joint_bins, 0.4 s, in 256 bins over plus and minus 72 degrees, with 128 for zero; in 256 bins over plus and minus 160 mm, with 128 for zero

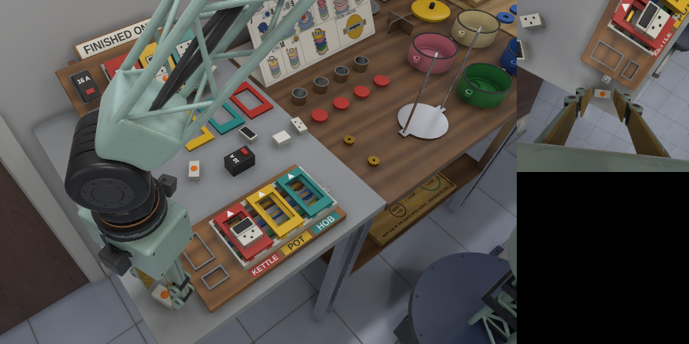R joints 30 53 90 0 38 -52, 776 -436 51, 0 0 -100, -37 93 0, 56. Torso joints 146. Base. Camera 829 -112 747, -38 -48 -79, -80 61 1

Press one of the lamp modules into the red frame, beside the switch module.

128 129 129 128 125 128 81 128 128 128 128
